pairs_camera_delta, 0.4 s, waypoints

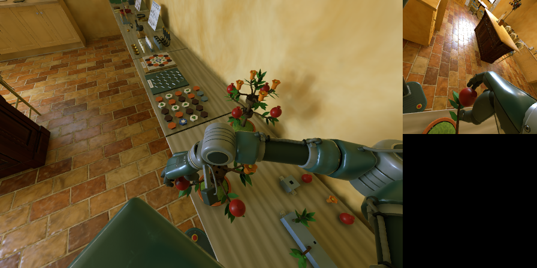R -58 152 464, 5 61 79, -100 -1 7, 59, tips 15 10 124, 24 84 126, 6 84 126, -10 42 59, -22 41 53. Base. Camera 1595, 0 -61 -79

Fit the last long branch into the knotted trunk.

position x=+0 y=-2 z=-3 rotation rx=+0.6 ry=-0.2 rz=+0.4 grip=+2 thumb thumb_x=+0 thumb_y=-1 thumb_z=+0 index index_x=+0 index_y=+1 index_z=+0 middle middle_x=+0 middle_y=+1 middle_z=+0 ring ring_x=+0 ring_y=+0 ring_z=+5 little little_x=+1 little_y=-1 little_z=+5 | base forward=+0 left=+0 turn_left=+0.0
